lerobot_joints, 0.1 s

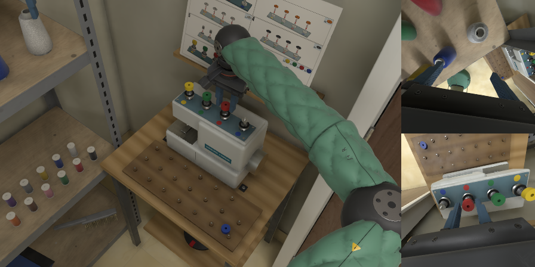R joints 105 56 -106 82 98 -87 -117, 874 -508 975, 0 0 -100, 63 78 0, 33. L joints 120 14 -104 65 -62 97 -132, 901 -9 1260, 0 0 -100, 0 -100 0, 110. Torso joints 584. Camera 178 -373 1715, 63 -6 -78, -7 -100 2
{"right_j1.pos": 105.0, "right_j2.pos": 56.4, "right_j3.pos": -106.1, "right_j4.pos": 81.8, "right_j5.pos": 98.3, "right_j6.pos": -87.1, "right_j7.pos": -116.8, "right_grip.pos": 30, "left_j1.pos": 120.2, "left_j2.pos": 14.5, "left_j3.pos": -103.8, "left_j4.pos": 64.6, "left_j5.pos": -61.7, "left_j6.pos": 97.1, "left_j7.pos": -131.5, "left_grip.pos": 100, "t1.pos": 584.4}

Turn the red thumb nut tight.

{"right_j1.pos": 104.2, "right_j2.pos": 56.5, "right_j3.pos": -105.0, "right_j4.pos": 81.6, "right_j5.pos": 98.0, "right_j6.pos": -87.6, "right_j7.pos": -144.0, "right_grip.pos": 30, "left_j1.pos": 120.2, "left_j2.pos": 14.5, "left_j3.pos": -103.8, "left_j4.pos": 64.6, "left_j5.pos": -61.7, "left_j6.pos": 97.1, "left_j7.pos": -131.5, "left_grip.pos": 100, "t1.pos": 584.8}
